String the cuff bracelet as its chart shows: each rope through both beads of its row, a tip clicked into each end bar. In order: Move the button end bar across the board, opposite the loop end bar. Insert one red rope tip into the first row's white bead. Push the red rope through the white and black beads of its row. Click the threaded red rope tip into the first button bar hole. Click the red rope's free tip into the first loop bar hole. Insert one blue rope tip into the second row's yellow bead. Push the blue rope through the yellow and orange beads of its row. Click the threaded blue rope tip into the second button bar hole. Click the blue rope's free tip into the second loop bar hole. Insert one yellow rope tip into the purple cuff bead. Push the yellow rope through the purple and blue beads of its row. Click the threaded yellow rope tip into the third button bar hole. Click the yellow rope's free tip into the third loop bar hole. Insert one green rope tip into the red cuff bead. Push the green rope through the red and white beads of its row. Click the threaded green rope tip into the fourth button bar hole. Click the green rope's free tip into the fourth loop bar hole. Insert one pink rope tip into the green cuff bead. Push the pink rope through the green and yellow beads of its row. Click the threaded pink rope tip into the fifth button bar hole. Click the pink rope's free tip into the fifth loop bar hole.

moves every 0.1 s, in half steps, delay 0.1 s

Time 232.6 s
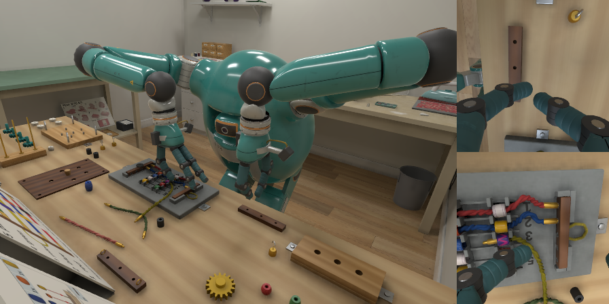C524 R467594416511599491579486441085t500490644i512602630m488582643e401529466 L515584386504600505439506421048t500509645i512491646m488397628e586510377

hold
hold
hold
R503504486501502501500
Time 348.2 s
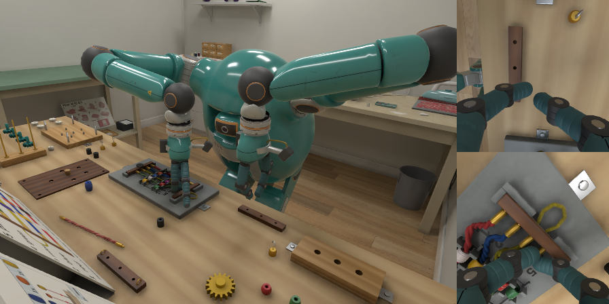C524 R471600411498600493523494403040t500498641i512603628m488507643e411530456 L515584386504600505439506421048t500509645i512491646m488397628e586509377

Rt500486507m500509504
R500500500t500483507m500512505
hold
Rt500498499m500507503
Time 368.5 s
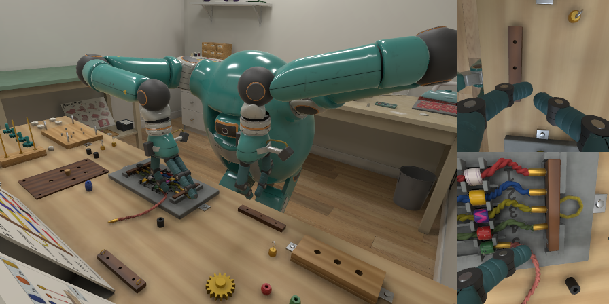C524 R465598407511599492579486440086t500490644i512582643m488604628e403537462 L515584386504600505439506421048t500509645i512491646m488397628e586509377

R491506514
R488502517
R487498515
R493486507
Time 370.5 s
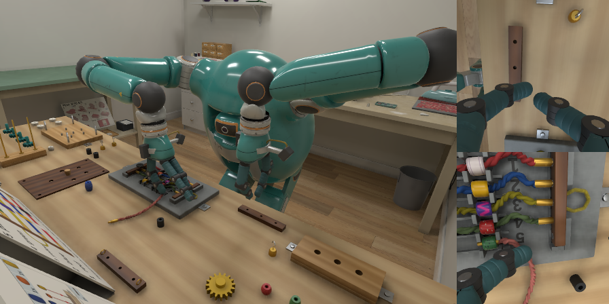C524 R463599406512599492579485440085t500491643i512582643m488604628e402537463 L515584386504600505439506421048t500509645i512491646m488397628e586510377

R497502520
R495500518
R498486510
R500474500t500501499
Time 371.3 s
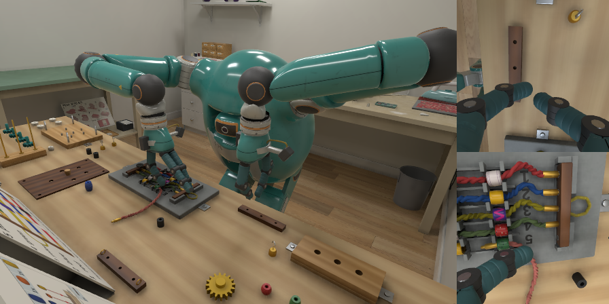C524 R462594409512599491579485440085t500491642i512582643m488604628e401535466 L515584386504600505439506421048t500509645i512491646m488397628e586510377

hold
R500500500t500500501
R499500499
R500504486
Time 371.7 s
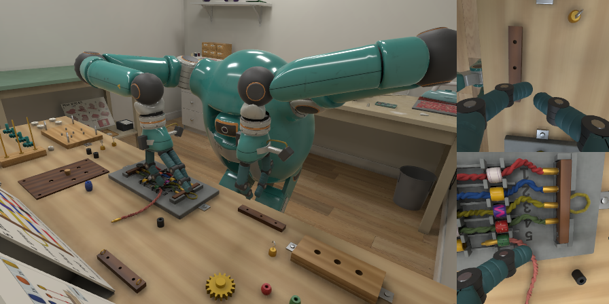C524 R462594409512599492579485440085t500490644i512582643m488604628e401535466 L515584386504600505439506421048t500509645i512491646m488397628e586510377

R499508473500500503500
R499514479
R502516493500500500500
R500518500
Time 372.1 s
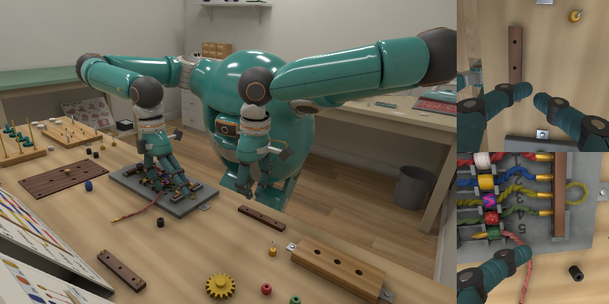C524 R462596405511599492579487440085t500490644i512582643m488604628e403537463 L515584386504600505439506421048t500509645i512491646m488397628e586510377

R500518503e499502501
R501512507
R501504516
R502504523t500499500
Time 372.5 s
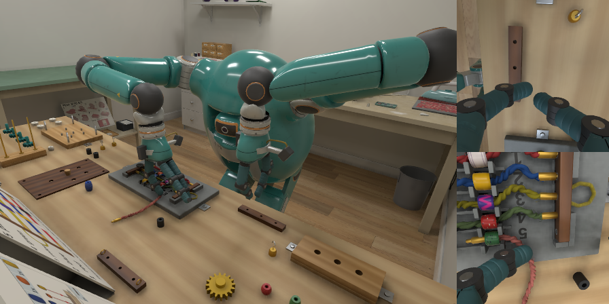C524 R462599406511599491579486440084t500492644i512582643m488604628e402537464 L515584386504600505439506421048t500509645i512491646m488397628e586510377

R502500523
R502486514
R497476506t500499498
R473474515t500500499
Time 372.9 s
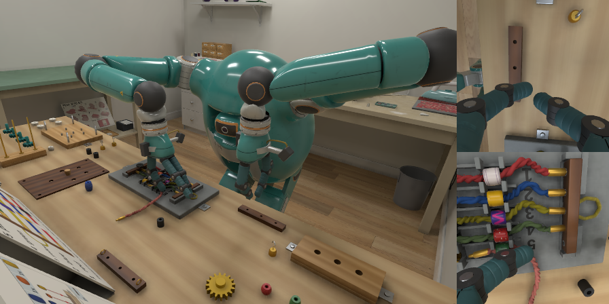C524 R462597410511599491579486440085t500491643i512582643m488604628e400535466 L515584386504600505439506421048t500509645i512491646m488397628e586510377

R451482530t500499500
R462492524
R487498510t500499502
hold
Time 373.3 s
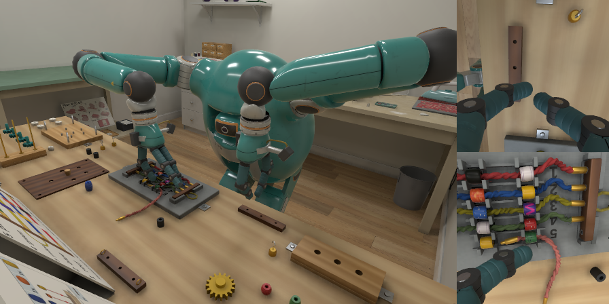C524 R455594414511599491579486440085t500490643i512582643m488604628e396534473 L515584386504600505439506421048t500509645i512491646m488397628e586510377

hold
R483504502
R469508508
R477514505
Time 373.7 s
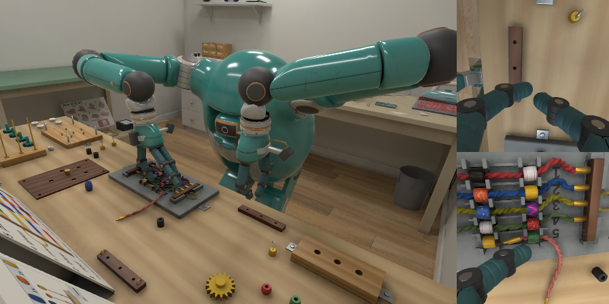C524 R453595414511599492579486440086t500490644i512582643m488604628e394535475 L515584386504600505439506421048t500509645i512491646m488397628e586510377

R493518501
R500520500
R501518501
R503512503
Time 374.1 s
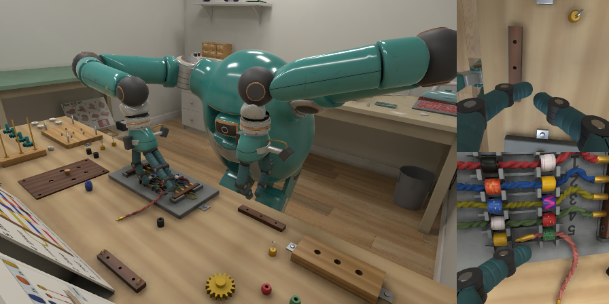C524 R451598415511599492579486440086t500490644i512582643m488604628e394537475 L515584386504600505439506421048t500509645i512491646m488397628e586510377

R503506506t500501498
R503504506t500501496
R503500503t500498497
R504490499t500498497e503486497
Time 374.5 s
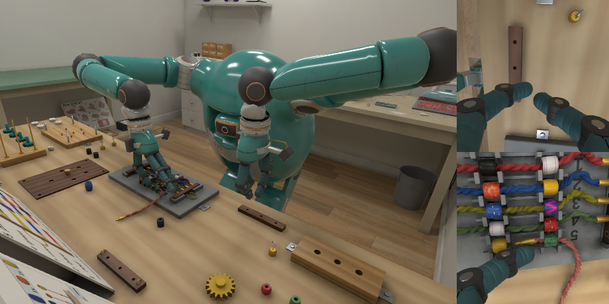C524 R451600416511599492579486440083t500493640i512582643m488604628e394537475 L515584386504600505439506421048t500509645i512491646m488397628e586510377

R509484497t500499500
R513488499t500499503
R517498503t500499504
R511506503t500499504
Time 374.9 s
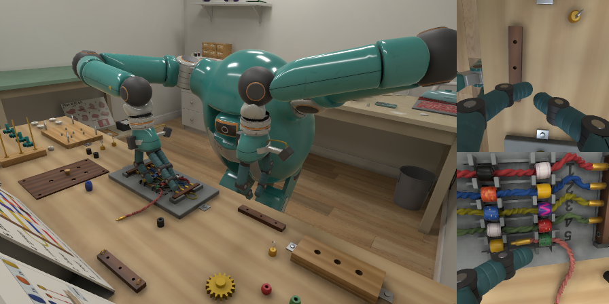C524 R454597415511599492579486440085t500491641i512582643m488604628e395535474 L515584386504600505439506421048t500509645i512491646m488397628e586510377

R503514500t500499502
R496512504
R491506508t500501499
R488506508t500502497
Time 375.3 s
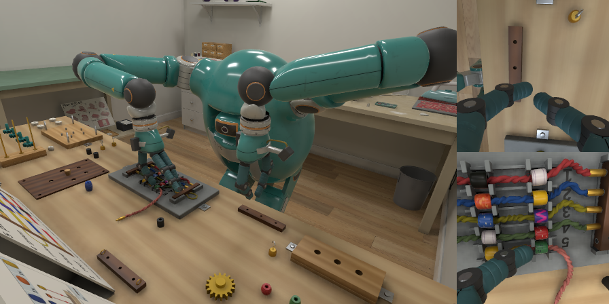C524 R454599416511599491579486440084t500492642i512582643m488604628e394536475 L515584386504600505439506421048t500509645i512491646m488397628e586510377

R488502508t500502496
R496490504t500501496
R501480499t500499500
R509488492t500497504
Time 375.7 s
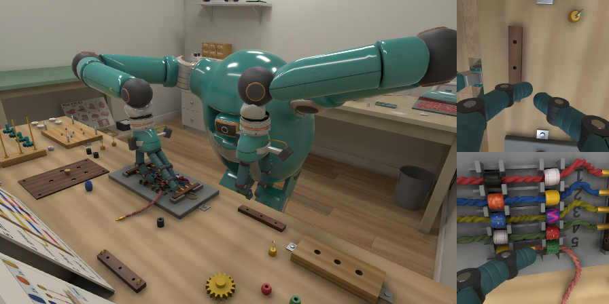C524 R453598417511599491579486440081t500495638i512582643m488604628e394535476 L515584386504600505439506421048t500509645i512491646m488397628e586510377

R514502489t500496505
R512512492t500496504
R503516497
R494512503
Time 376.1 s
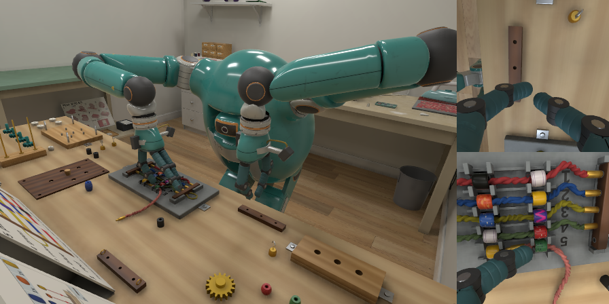C524 R455598416511599492579486440086t500490643i512582643m488604628e395536473 L515584386504600505439506421048t500509645i512491646m488397628e586510377

R490508507t500501500
R488506508t500503498
R490502510t500503496
R494490505t500501496
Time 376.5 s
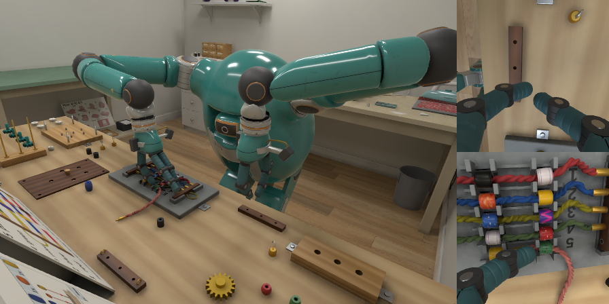C524 R453600417511599491579486440081t500495640i512582643m488604628e394537476 L515584386504600505439506421048t500509645i512491646m488397628e586510377

R501478499t500499497
R509484492t500496503
R514500489t500495506
R510514493t500495506
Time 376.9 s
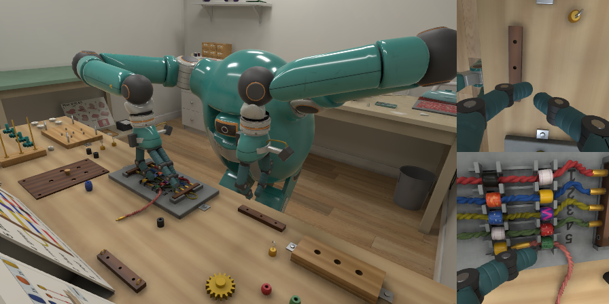C524 R454597416511599492579486440082t500493639i512582643m488604628e395536474 L515584386504600505439506421048t500509645i512491646m488397628e586510377

R501518499
R496514504
R493506507t500501500
R488506508t500501498
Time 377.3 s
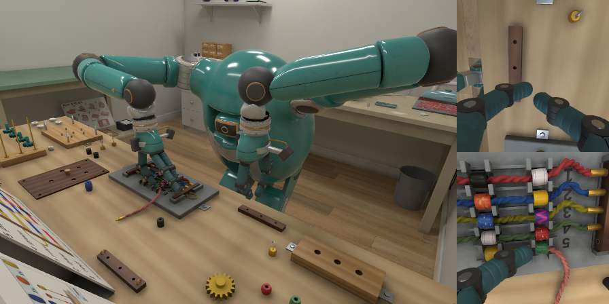C524 R454599416511599491579486440083t500492642i512582643m488604628e394537474 L515584386504600505439506421048t500509645i512491646m488397628e586510377

R488502508t500502497
R494486505t500500496e497482508
R501472499t500499498e501476501
R503472489t500497503e507486490
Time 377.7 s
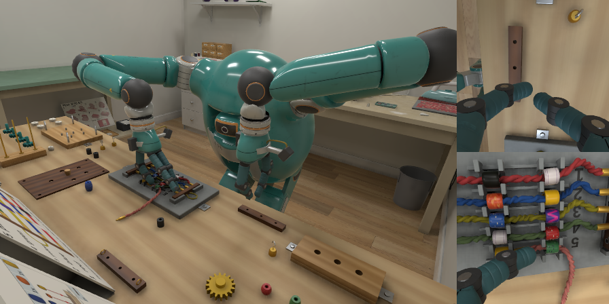C524 R452597417511599491579486440081t500495638i512582643m488604628e394534476 L515584386504600505439506421048t500509645i512491646m488397628e586510377

R503482486t500496505
R502490490t500497505
Rt500498503
hold
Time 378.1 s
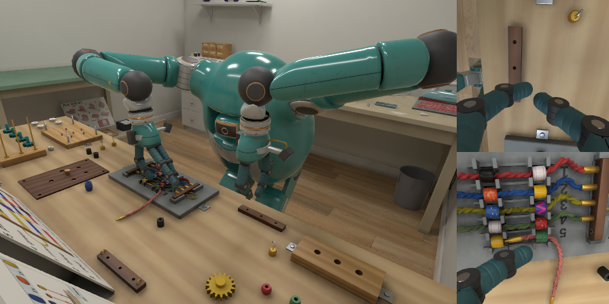C524 R453594415511599492579486440085t500490643i512582643m488604628e395534474 L515584386504600505439506421048t500509645i512491646m488397628e586510377

hold
hold
hold
R506512503
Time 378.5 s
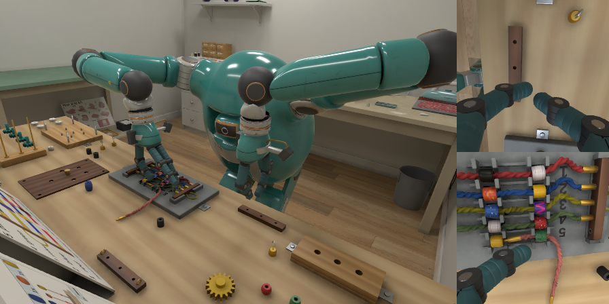C524 R453594415511599492579486440086t500490644i512582643m488604628e395534474 L515584386504600505439506421048t500509645i512491646m488397628e586510377

R510524505t500501499
R508526503
R501522501
R496514504
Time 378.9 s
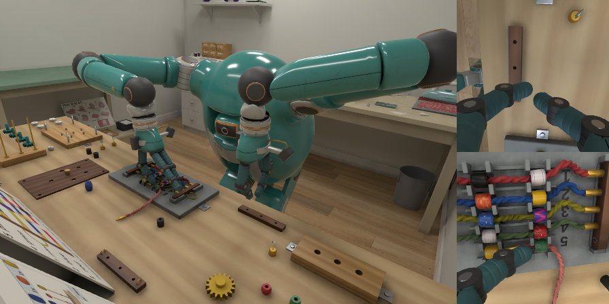C524 R455599416511599492579486440085t500491643i512582643m488604628e395536474 L515584386504600505439506421048t500509645i512491646m488397628e586510377

R491506508
R488504508
R490500507t500499500
R496490504t500500498
